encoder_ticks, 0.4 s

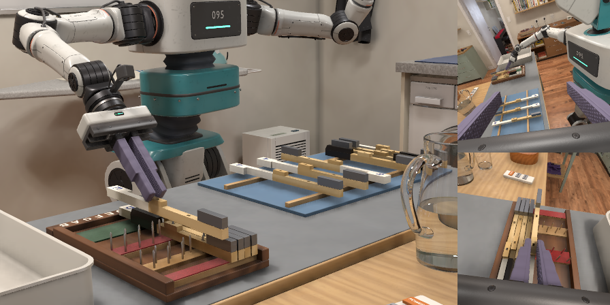R joints 101 83 -117 72 -78 27 -7, 570 -663 106, 73 -12 -68, -17 -99 0, 11. L joints 73 51 -16 87 -43 106 -42, 383 221 466, -12 -92 -38, -97 18 -13, 128. Torso joints 313. Base. Camera 1412 -1457 423, -63 74 -22, 77 64 -3
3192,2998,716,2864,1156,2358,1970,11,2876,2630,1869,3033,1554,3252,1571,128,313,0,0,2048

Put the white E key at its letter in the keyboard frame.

3182,2996,715,2861,1167,2347,1961,0,2876,2629,1868,3033,1554,3252,1572,128,313,0,0,2048
